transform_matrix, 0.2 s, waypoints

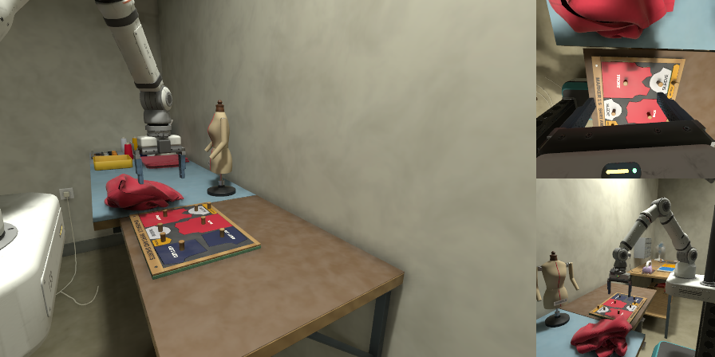R 395 425 139, 0 0 -100, 99 11 0, 110. Base. Camera 228 -401 336, 53 81 -24, 84 -55 2
matrix: -0.114 0.994 0.005 0.395 0.994 0.114 0.001 0.425 0.001 0.005 -1.000 0.139; gripper: 0.110
base: 0.000 0.000 0.000

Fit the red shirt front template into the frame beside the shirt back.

done
